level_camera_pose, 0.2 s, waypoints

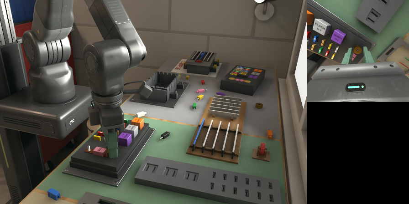R -101 404 586, 0 100 0, 32 0 -95, 33. Base. Camera 466, 0 43 90, 100 0 0
R475601397500600500532500405033 B500500500

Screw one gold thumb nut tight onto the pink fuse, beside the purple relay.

R475601397500600500575500433033
